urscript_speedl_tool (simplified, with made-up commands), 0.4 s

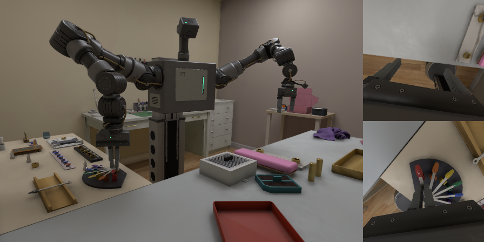R -235 303 771, 0 100 0, -98 0 -18, 6. L 571 154 1230, 0 100 0, -82 0 -58, 110. Base. Camera 365, 0 18 98, 100 -2 0

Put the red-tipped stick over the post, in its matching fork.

right: speedl(in_tool([0.001, -0.001, 0.014, 0.00, -0.01, -0.01]), a=5)
right: rq_move(254)
left: speedl(in_tool([0.000, 0.000, 0.000, 0.00, 0.00, 0.00]), a=5)
left: rq_move(0)
set_base([0.000, 0.000, 0.000])
